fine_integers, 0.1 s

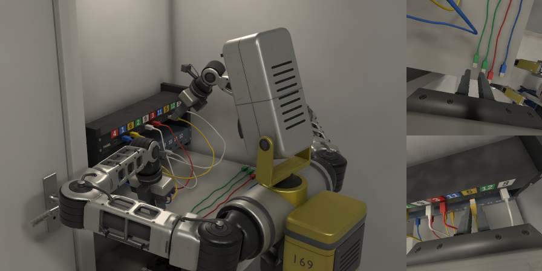R 636 -335 211, 64 8 -77, 12 -99 0, 13. L 423 -11 69, 3 -24 -97, -99 -11 -1, 18. Base. Camera -525 983 832, 58 -73 -37, -78 -63 0
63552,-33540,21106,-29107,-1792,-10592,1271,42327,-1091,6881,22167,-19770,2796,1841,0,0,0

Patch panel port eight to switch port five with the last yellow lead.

63654,-33509,21095,-29094,-1810,-10583,0,42330,-1088,6877,22165,-19768,2794,1841,15,2,2
